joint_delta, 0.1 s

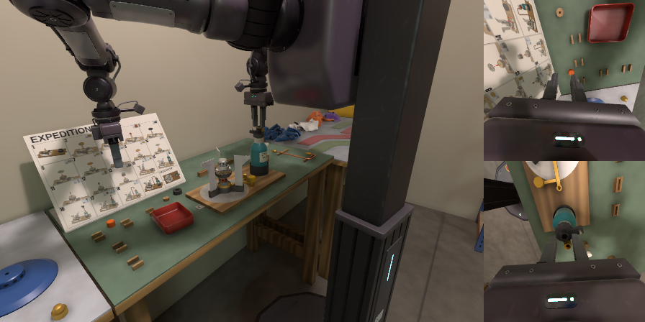R joints 123 18 -129 120 -52 14 -88, 381 -69 218, 0 0 -100, 100 8 0, 28. L joints 116 73 -132 98 -72 5 -164, 437 434 181, 0 0 -100, -99 12 0, 22. Torso joints 839. Base. Camera -323 558 434, 74 -57 -36, -62 -79 -4

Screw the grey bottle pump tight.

R489495495494504491499500 L500500500499500500500500 B500500500
